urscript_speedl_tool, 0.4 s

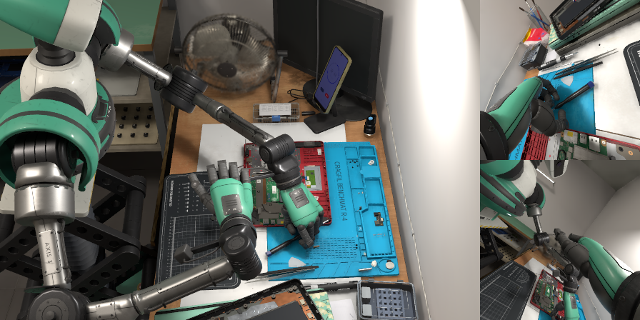R -96 1002 970, -11 71 69, -11 -70 71, 0, tips 64 96 80, 23 81 105, 4 84 111, -13 78 106, -31 69 91. L 62 1237 1054, 0 100 0, -50 0 86, 12, tips 17 -28 106, 17 -66 108, 7 -43 74, -10 -40 66, -21 -39 59. Base. Camera 1246, -4 68 73, 100 6 0

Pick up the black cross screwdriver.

speedl(in_tool([0.000, 0.000, 0.000, 0.00, 0.00, 0.00]), a=5) # right
rq_move(255) # right
set_thumb([0.000, 0.000, 0.000]) # right
set_index([0.000, 0.000, 0.000]) # right
set_middle([0.000, 0.000, 0.000]) # right
set_ring([0.000, 0.000, 0.000]) # right
set_little([0.000, 0.000, 0.000]) # right
speedl(in_tool([0.000, 0.000, 0.000, 0.00, 0.00, 0.00]), a=5) # left
rq_move(246) # left
set_thumb([0.000, 0.000, 0.000]) # left
set_index([0.001, 0.012, 0.000]) # left
set_middle([0.000, 0.000, 0.000]) # left
set_ring([0.000, 0.000, 0.000]) # left
set_little([0.000, 0.000, 0.000]) # left
set_base([0.000, 0.000, 0.000])
